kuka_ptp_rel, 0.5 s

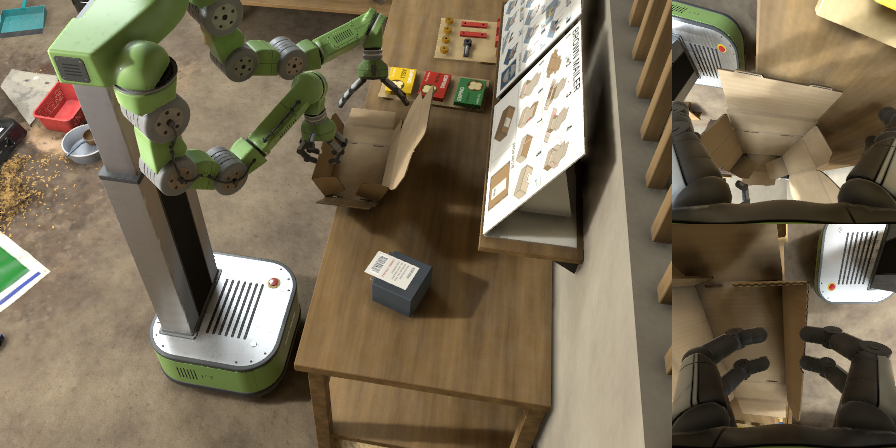R joints -53 -4 44 76 116 147 -8, 359 138 888, 11 0 -99, -99 0 -11, 31, tips 18 -24 131, 18 23 131, -18 25 131, -18 -25 131. L joints 47 10 43 41 150 143 -85, 445 438 838, 10 -49 -87, 98 21 0, 126, tips 18 101 127, 18 -103 129, -18 -102 129, -18 102 129. Torso joints 723. Base. Camera 740 -1252 2286, -16 63 -76, 98 21 -4

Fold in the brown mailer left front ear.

R: PTP_REL {A1 -10.42, A2 -7.59, A3 -3.22, A4 11.17, A5 -4.98, A6 -8.43, A7 12.39}
R: GRIP(30.9)
R: SET_middle({middle_x 0.0, middle_y -1.1, middle_z 0.0})
R: SET_ring({ring_x 0.0, ring_y 1.0, ring_z 0.0})
L: PTP_REL {A1 -0.04, A2 0.19, A3 -0.13, A4 -0.12, A5 0.01, A6 -0.05, A7 0.07}
